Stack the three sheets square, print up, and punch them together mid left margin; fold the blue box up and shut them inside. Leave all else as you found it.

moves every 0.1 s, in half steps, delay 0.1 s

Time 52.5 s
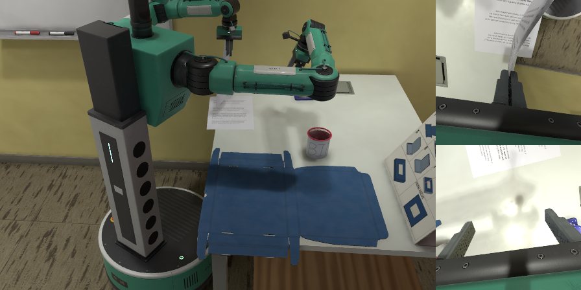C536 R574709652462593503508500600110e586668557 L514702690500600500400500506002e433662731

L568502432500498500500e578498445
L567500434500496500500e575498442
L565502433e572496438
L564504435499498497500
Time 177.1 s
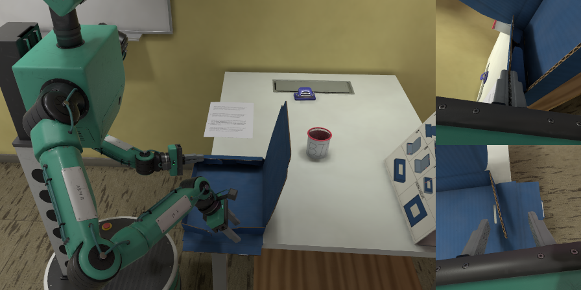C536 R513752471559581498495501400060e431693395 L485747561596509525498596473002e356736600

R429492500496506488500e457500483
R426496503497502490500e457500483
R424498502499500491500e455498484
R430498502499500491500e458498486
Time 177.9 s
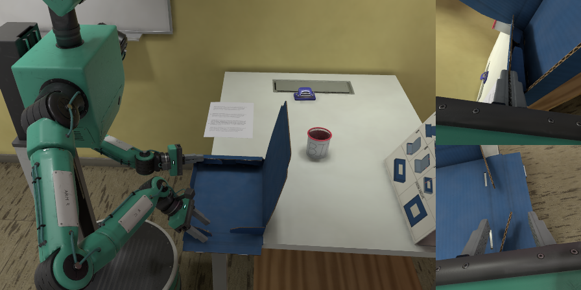C536 R490750470568573494491500400060e416693390 L485747561596509525498596473002e356736600

R497498501500500500460
R497498501500500500460
R499498502500500500460
R499498502500500500461
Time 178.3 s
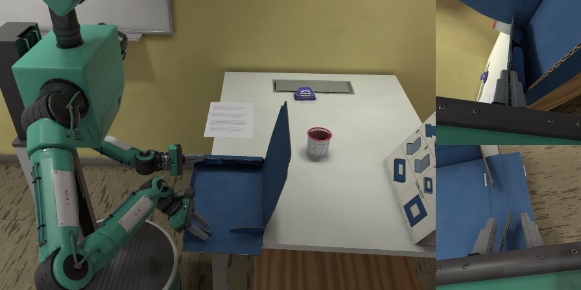C536 R490750470568573494491500400028e416693390 L485747561596509525498596473002e356736600

hold
hold
hold
hold
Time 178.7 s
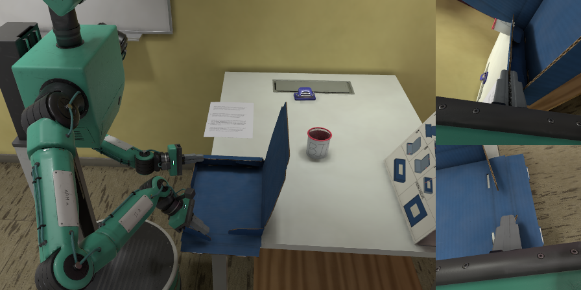C536 R490750470568573494490500400000e416694390 L485747561597509524498596473002e356735601

R499502502
R506508507501500509500
R512514513501500520500
R515516517502500527500
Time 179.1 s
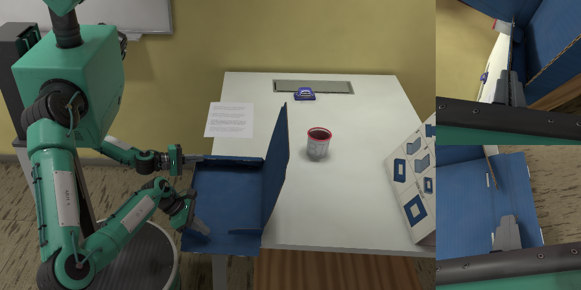C536 R491751471565576494490500400000e417694390 L485747561597509524498596474002e356736601

R513518516502500527500
R509520514502500527500
R508522512502500527500
R507520505502500518500
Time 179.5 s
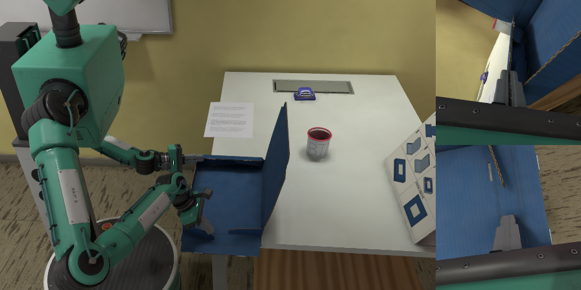C536 R494754474549587496491500400000e424695394 L485747561597509525498596473002e356735600

hold
R504516500501500503500
hold
hold
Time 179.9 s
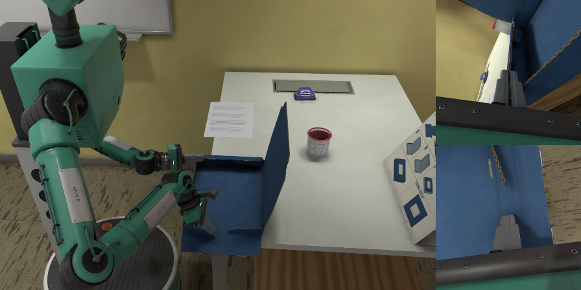C536 R494754475544590496491500400000e427695395 L485747561596509525498596473002e356736600

R503506499
R501498498
R500490500
R497480501
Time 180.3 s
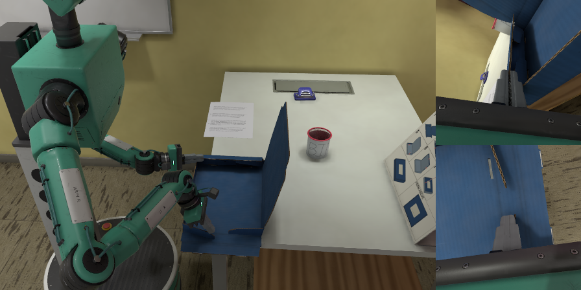C536 R494754475543590496491500400000e427695395 L485747561597509525498596474002e356736600

R495456502e507480492
R492438510499500502500e517476494
R499436547505496515500
R509446585508492529540
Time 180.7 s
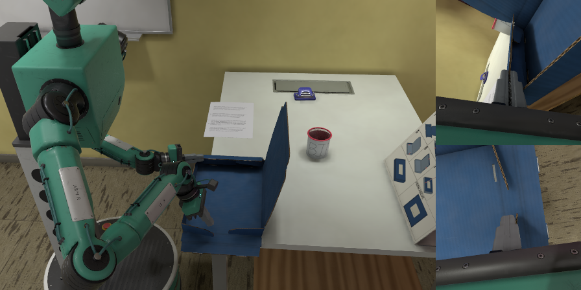C536 R493745476542591497491500400000e429692394 L485747561596509525498596473002e356736600

R518458611508492533540
R523466615505492530534
R523474615502492527500e605516600
R526482614499494523500e597510608
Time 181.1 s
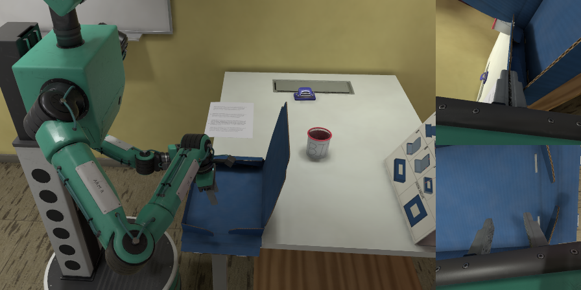C536 R497736498521598503497504400046e448696408 L485747561596509525498596473002e356735600

R530490613497496518500e587510616
R532496614494498515500e577506619
R530500613491498512500e572498623
R533502612488500508500e573472619
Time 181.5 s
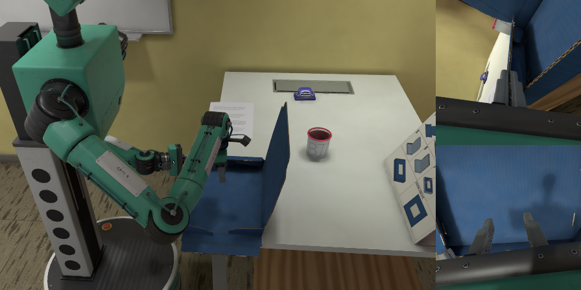C536 R504735522507600500500500400046e467698432 L485747561596509525498596473002e356735600

R534508608484502502500e565464623
R535510607481502499500e559454629
R533512608477504497500e549450638
R535512607474506494500e533456649
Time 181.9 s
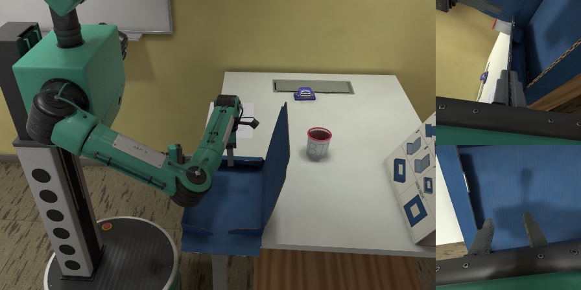C536 R511737544504599487499487401046e481691459 L485747562596509525498596473002e356735600

R536516605470508488500e513468662
R531516596469508486500e496472662
R517510561478504489500
R506502522
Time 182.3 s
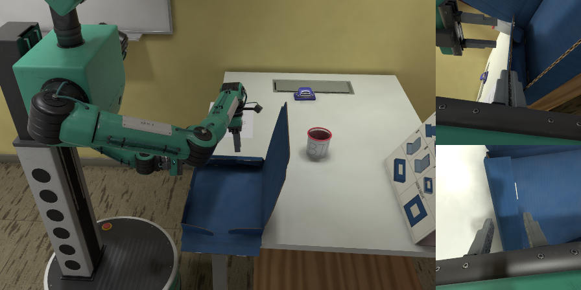C536 R517740566510594466492467406046e485683492 L485747562596509525498596473002e356735600

R501500496501500498500
hold
hold
hold
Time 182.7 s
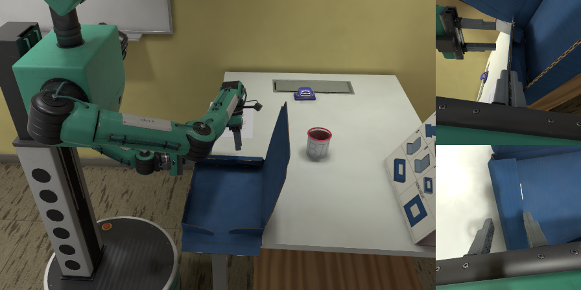C536 R518740566511593465491466406046e484682497 L485747562596509525498596473002e356735600

hold
R499500497
hold
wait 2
R498514499498500499500
